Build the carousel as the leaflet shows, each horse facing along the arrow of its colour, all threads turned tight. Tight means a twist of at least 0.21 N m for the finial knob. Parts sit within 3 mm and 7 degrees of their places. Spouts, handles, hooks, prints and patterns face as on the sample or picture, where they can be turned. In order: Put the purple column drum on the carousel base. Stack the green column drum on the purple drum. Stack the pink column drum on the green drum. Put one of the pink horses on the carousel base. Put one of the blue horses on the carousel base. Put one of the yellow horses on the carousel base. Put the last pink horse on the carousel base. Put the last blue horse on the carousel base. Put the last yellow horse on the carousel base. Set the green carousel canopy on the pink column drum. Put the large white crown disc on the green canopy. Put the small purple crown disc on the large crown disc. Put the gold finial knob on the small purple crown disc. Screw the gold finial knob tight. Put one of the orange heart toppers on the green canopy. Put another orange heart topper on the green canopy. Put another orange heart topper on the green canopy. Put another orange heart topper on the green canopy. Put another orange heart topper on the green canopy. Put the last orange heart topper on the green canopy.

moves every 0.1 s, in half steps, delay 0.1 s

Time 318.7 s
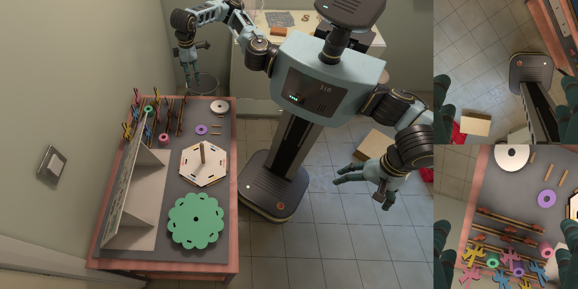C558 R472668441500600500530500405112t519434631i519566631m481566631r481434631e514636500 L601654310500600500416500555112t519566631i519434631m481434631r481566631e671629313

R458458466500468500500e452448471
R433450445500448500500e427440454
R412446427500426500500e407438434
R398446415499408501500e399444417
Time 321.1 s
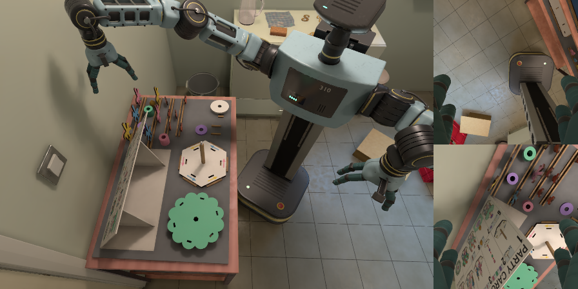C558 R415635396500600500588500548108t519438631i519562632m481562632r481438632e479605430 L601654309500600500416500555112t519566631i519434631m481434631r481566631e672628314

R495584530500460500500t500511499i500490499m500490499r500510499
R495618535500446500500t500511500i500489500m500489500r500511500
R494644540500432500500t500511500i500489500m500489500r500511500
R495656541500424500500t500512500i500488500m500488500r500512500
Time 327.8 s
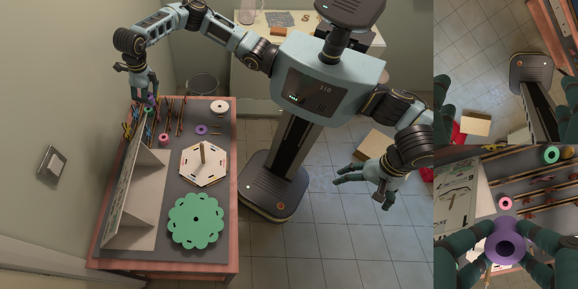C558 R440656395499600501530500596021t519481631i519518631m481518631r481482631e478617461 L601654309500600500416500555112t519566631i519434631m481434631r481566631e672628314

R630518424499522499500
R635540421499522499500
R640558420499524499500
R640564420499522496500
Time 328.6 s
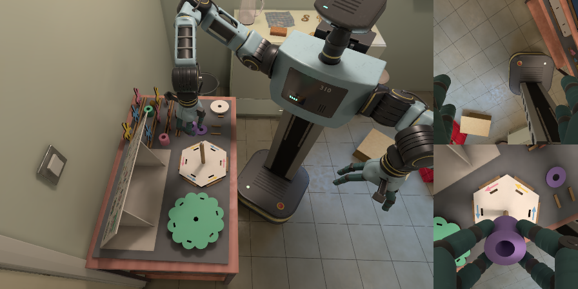C558 R480669371499600501551500586021t519481631i519518631m481518631r481482631e481604447 L601654309500600500416500555112t519566631i519434631m481434631r481566631e672628314

R536538485e497498475
hold
hold
hold
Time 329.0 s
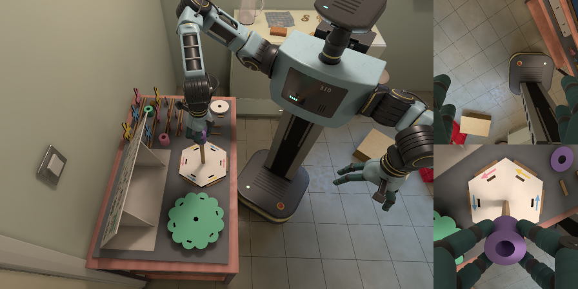C558 R486675367499600501553500585021t519481631i519518631m481518631r481482631e481602442 L601654309500600500416500555112t519566631i519434631m481434631r481566631e672628314

R501500501
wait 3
R500500503i501496499
hold
R500500503
R500500503
hold
hold
R503514503i500497500m501497499r501504499
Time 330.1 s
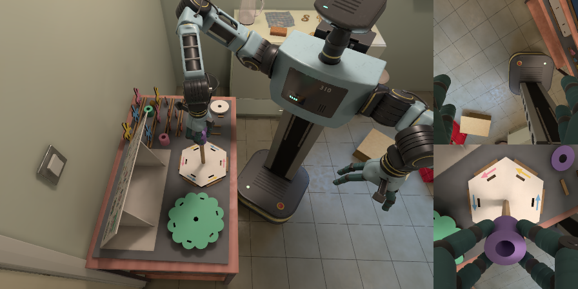C558 R485675367500600500553500585021t519481631i519519631m481518631r481482631e481602442 L601654309500600500416500555112t519566631i519434631m481434631r481566631e672628314

R504530501499500501500t500502499i500498500m501498499r501503499
R504540501t500501499m501499499r501502499
R503544503i500498499r501501499
R500546503t499500500m501499500
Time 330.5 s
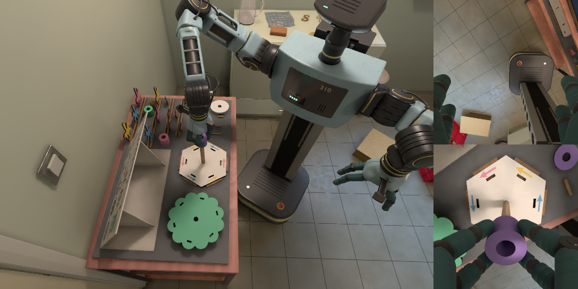C558 R486680367499600500553500585022t519481630i519519631m481518631r481482631e481603441 L601654309500600500416500555112t519566631i519434631m481434631r481566631e672628314

R500550503i500499499m501499500
R500556503497500497500i500499500m501499500r501501500
R501560504493500490500m501499500
R499554504485500479500
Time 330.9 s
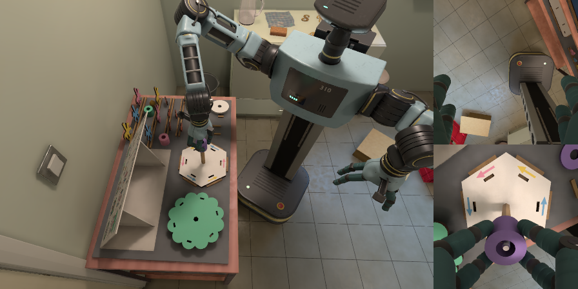C558 R486688367500600499553500585023t518480631i519520631m481519631r481481631e480605439 L601654309500600500416500555112t519566631i519434631m481434631r481566631e672628314

R497546506479500467500
R496538507476500462500
R496536507474500459500r500501500
R494534506472500457500
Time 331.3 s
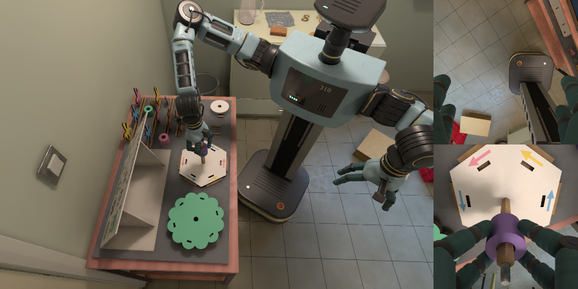C558 R486696368517598489553500585023t518480631i519520631m481519631r481481631e475613444 L601654309500600500416500555112t519566631i519434631m481434631r481566631e672628314

R496536504472500457500
R496540504475500463500
R499546504479500467500
R500556503485500479500
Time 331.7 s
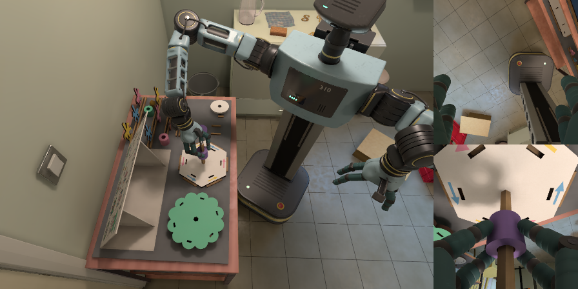C558 R485702368539589475553501585024t518480631i519520631m481520631r481480631e473625452 L601654310500600500416500555112t519566631i519434631m481434631r481566631e672628314

R500564503
R501564501
R501558501
R501546501
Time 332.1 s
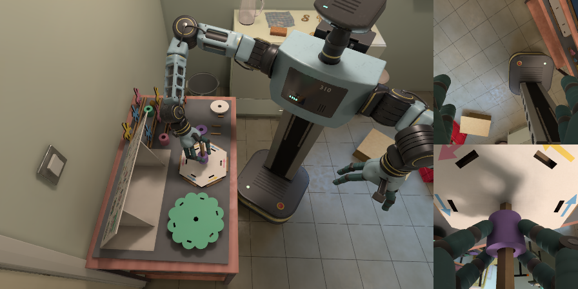C558 R485712368545584471553501585024t518480631i519520631m481520631r481480632e472630452 L601654309500600500416500555112t519566631i519434631m481434631r481566631e672628314

R503534503e496498476
R503522503
hold
hold
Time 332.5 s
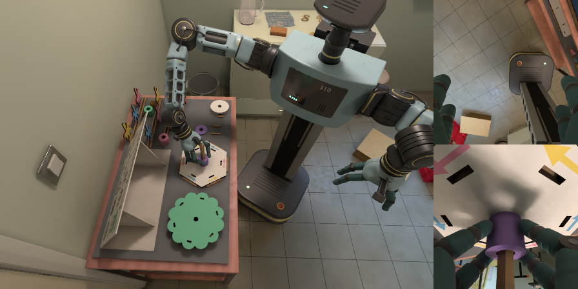C558 R485717368545584471553501585025t518480631i519520631m481520631r481479632e471630448 L601654309500600500416500555112t519566631i519434631m481434631r481566631e672628314

hold
hold
R501500501501500499500t500501500i500499499m500498499r500502499
R501498501t501500500i500499500m500499500r500501500
Rt500499500i500501500m500501500r500499500
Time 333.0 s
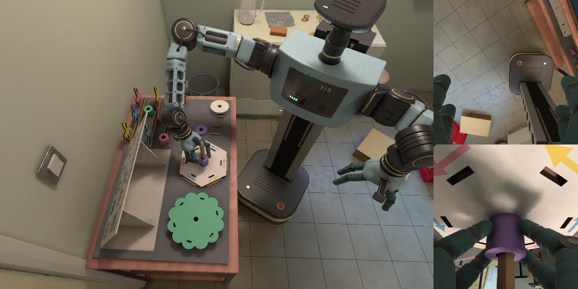C558 R485718368545584471553501585025t518480631i519521631m481520631r481479632e471630448 L601654309500600500416500555112t519566631i519434631m481434631r481566631e672628314

Rt500497500i500503500m500503500r500497500
Rt499495500i500505500m500505500r500495500
R500494503t500488500i500512500m500512500r500489500
R496484507t500492500i500509500m500509500r500492499
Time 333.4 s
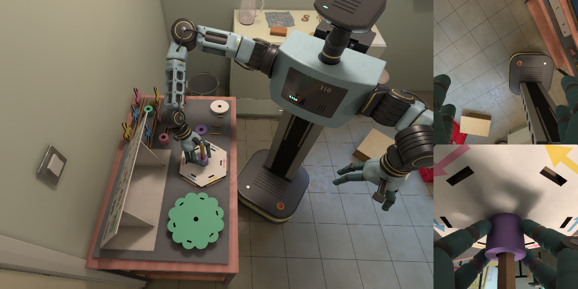C558 R485717368545584471553501585030t518477631i519523631m481523631r481476632e471630448 L601654309500600500416500555112t519566631i519434631m481434631r481566631e672628314

R487470513i500506500
R474442520
R463416525
R460394528r500501500
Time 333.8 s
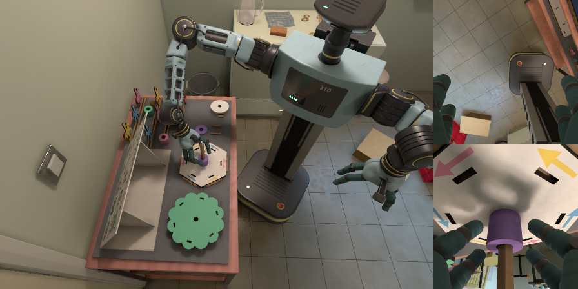C558 R483713369545584471553501585046t518469631i519531631m481531631r481468631e472630451 L601654309500600500416500555112t519566631i519434631m481434631r481566631e672628314

R461384529501498501500r500501500
R459382538503494503500
R451384548504490507500
R440382562507484510500
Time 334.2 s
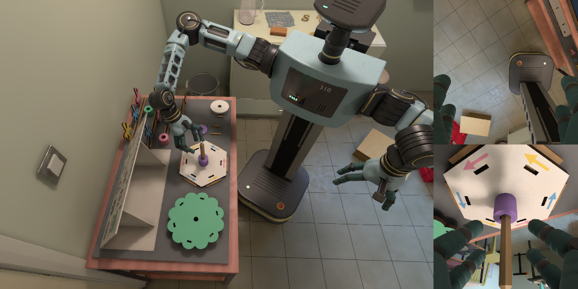C558 R476696374545585471552501585046t518469631i519531631m481532631r481469631e474631461 L601654310500600500416500555112t519566631i519434631m481434631r481566631e672628314

R430380571508480514500e507508518
R426378578511478517500m500499500
R424382580511476517500
R427394577510476518500
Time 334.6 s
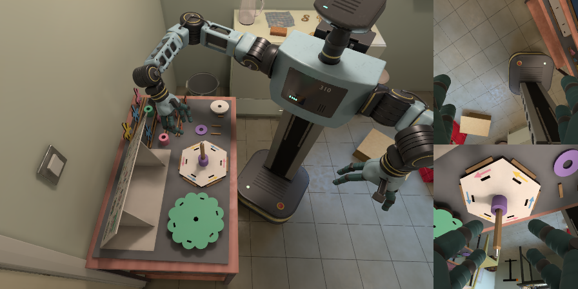C558 R465677384541588478544502590046t518469631i519531631m481532631r481469631e476634465 L601654309500600500416500555112t519566631i519434631m481434631r481566631e672628314

R431414573510476518500
R431454573510474521500
R427496577510474521500
R418534585510470524500
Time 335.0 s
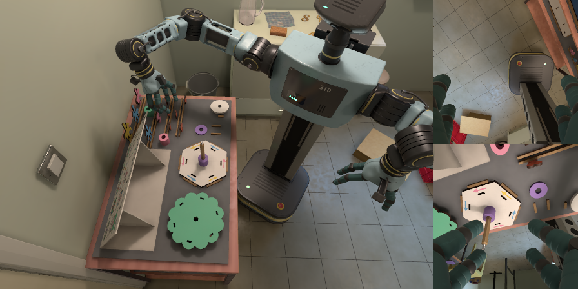C558 R453663396534593487532502595046t518469631i519531631m481531631r481469631e476630465 L601654309500600500416500555112t519566631i519434631m481434631r481566631e672628314

R410560594510468527500
R404574599507466530500
R404580602507466530500
R403582604505468531500e510586516
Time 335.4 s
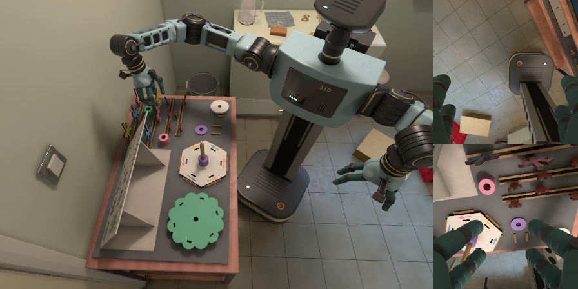C558 R439671410522597495515501599046t518469631i519531631m481531631r481469631e477637467 L601654309500600500416500555112t519566631i519434631m481434631r481566631e672628314

R404584602505468528500e513574513
R410584597504472527500e515562513
R418584588503476523500
R437590570503482517500
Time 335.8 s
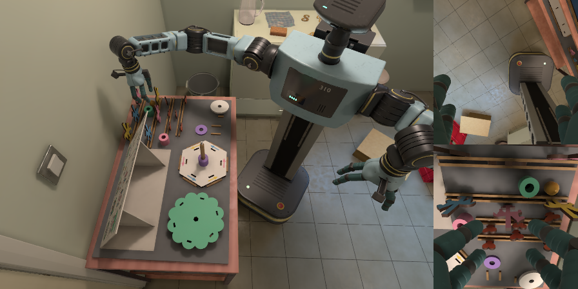C558 R423684426508600499498501600046t518469631i519531631m481531631r481469631e478650469 L601654310500600500416500555112t519566631i519434631m481434631r481566631e672628314

R457596550504488513500
R476586529503494509500
R490570515
R497544506
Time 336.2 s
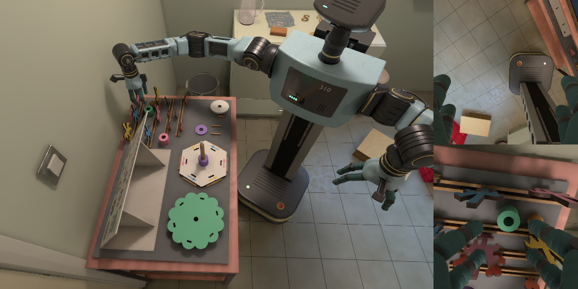C558 R414699435501600500490500600046t518469631i519531631m481531631r481469631e480656471 L601654310500600500416500555112t519566631i519434631m481434631r481566631e672628314

hold
R501506501
hold
hold
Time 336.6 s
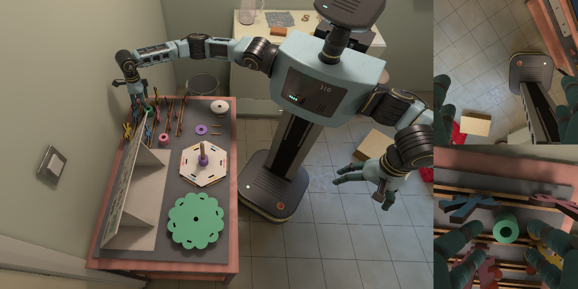C558 R413705436500600501490499599046t518469631i519531631m481531631r481469631e481658471 L601654310500600500416500555112t519566631i519434631m481434631r481566631e672628314

hold
hold
hold
R506496500
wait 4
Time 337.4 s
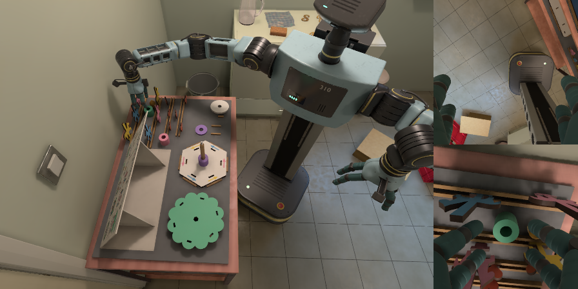C558 R413704436500600501490499599046t518469631i519531631m481531631r481469631e481658471 L601654310500600500416500555112t519566631i519434631m481434631r481566631e672628314

R508512503t500501500i500498499m500498499r500502500
R516528504
R521550504i500498500
R525562506t500501500m500498500
R520562503i500499500r500501500
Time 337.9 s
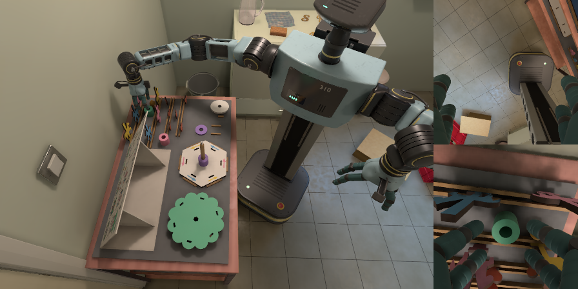C558 R415708436500600501490499599044t518470631i519530631m481529631r481470631e482661472 L601654310500600500416500555112t519566631i519434631m481434631r481566631e672628314

R514550503t500501500i500499500r500502500
R507532501t500502500i500498500
Rt500501500m500499500
Ri500500501
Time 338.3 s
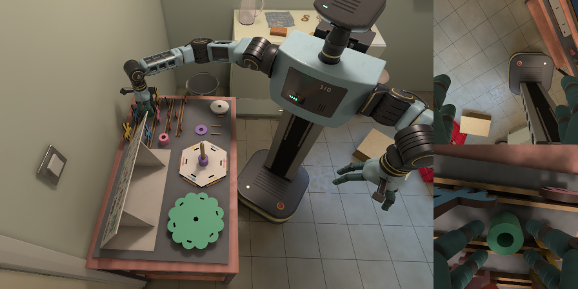C558 R417717437500600501490499599042t518471631i519529631m481528631r481472631e485665473 L601654310500600500416500555112t519566631i519434631m481434631r481566631e672628314

Rt500501500i500499500m500498500r500502500
Rm500500501r500501500
Ri500499500r500500501
Rt500505500i500495500m500495500r500505500
hold
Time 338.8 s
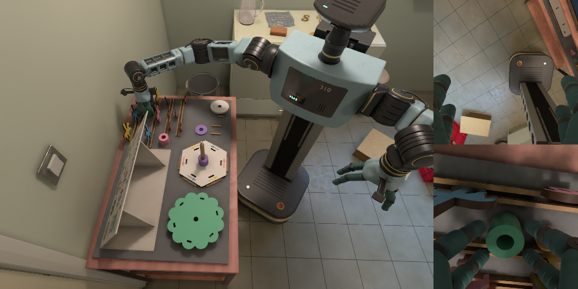C558 R417718437500600501490499599039t518472631i519527631m481527632r481473631e485665473 L601654310500600500416500555112t519566631i519434631m481434631r481566631e672628314

Rt500505500i500495500m500494500r500506500
Rt500505500i500495500m500494500r500505500
Rt500505500i500495500m500495500r500505500
Rt500505500i500495500m500494500r500505500
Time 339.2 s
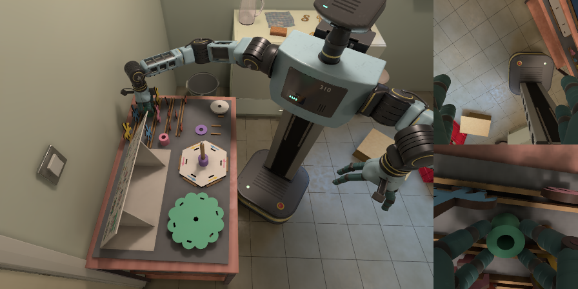C558 R417718437500600501490499599027t518478631i519522631m481521631r481479631e485665473 L601654310500600500416500555112t519566631i519434631m481434631r481566631e672628314

Rt500499500i500499500m500500499r500503500
Rt500503499i500495498m500494498r500505498
Rt500505498i500493497m500492497r500506497
Ri500493498r500506498
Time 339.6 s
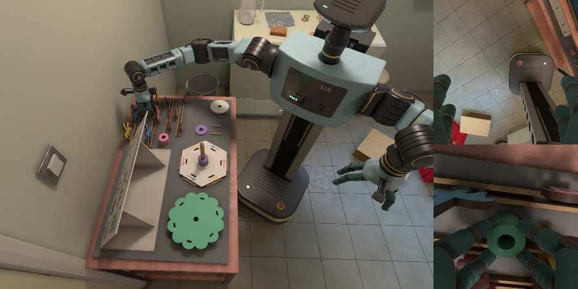C558 R417718437500600501490499599025t518479631i519520631m481519631r481482631e485665473 L601654310500600500416500555112t519566631i519434631m481434631r481566631e672628314

Rm500494498
hold
hold
R503480500
R503456500
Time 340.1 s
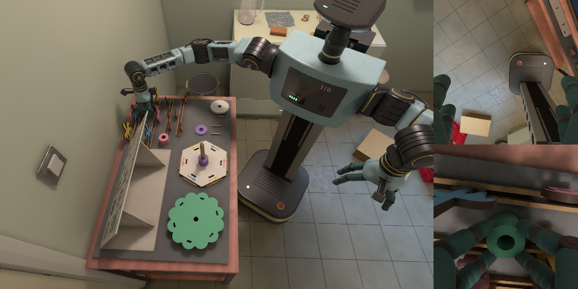C558 R417718437500600501490499599022t519481631i519519631m481518631r481482631e485665473 L601654310500600500416500555112t519566631i519434631m481434631r481566631e672628314

R504420499
R507392496
R517372486
R530366473e487460501
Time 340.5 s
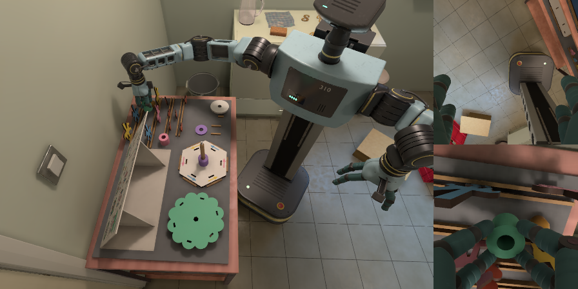C558 R418706436500600500490500599022t519481631i519519631m481518631r481482631e484662473 L601654310500600500416500555112t519566631i519434631m481434631r481566631e672628314

R547376457500502500500e489464500
R564394440e491462503
R584422420500504500500e490468498
R600442405e490472496
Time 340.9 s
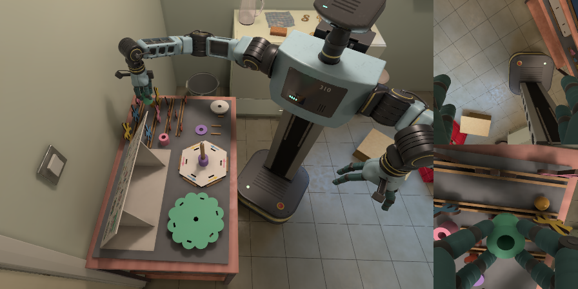C558 R425687429499600500491500600022t519481630i519519631m481518631r481482631e482657473 L601654310500600500416500555112t519566631i519434631m481434631r481566631e672628314

R614458391500506497500e487466493
R622464384500506497500
R627468378500508497500
R630470378497508497500
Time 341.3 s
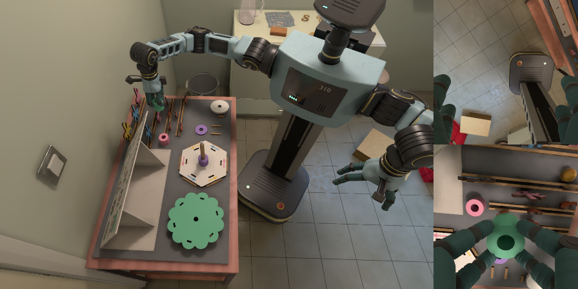C558 R442679411498600501494499600022t519481630i519519631m481518631r481482631e480652472 L601654310500600500416500555112t519566631i519434631m481434631r481566631e672628314

R632470377497508497500
R630468378497508497500
R630468378497508497500
R629470380497508497500
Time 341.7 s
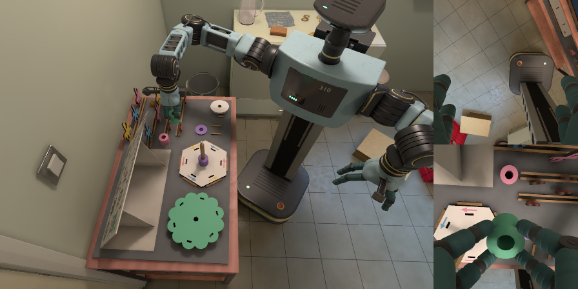C558 R462674391498600501498499600022t519481630i519519631m481518631r481482631e476636466 L601654310500600500416500555112t519566631i519434631m481434631r481566631e671628314

R623474385499508496500
R612482397
R589496419497504497500
R561510443
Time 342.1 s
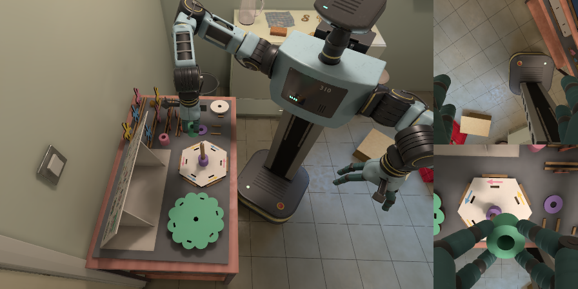C558 R480670373499600502501498600022t519481630i519519631m481518631r481482631e476614450 L601654309500600500416500555112t519566631i519434631m481434631r481566631e671628314

R534514469497502497500e500488466
R516508487
hold
Rm500496499
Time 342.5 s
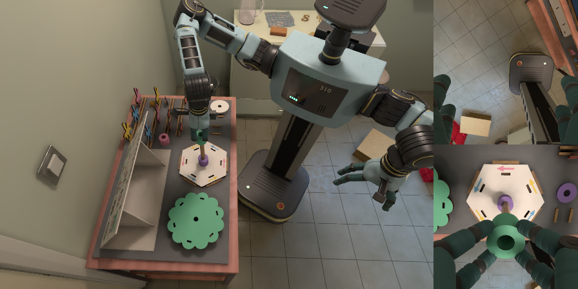C558 R486672367499600501502499600022t519481630i519519631m481518631r481482631e477609443 L601654309500600500416500555112t519566631i519434631m481434631r481566631e672628314

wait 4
R500500503
hold
R500500503
hold
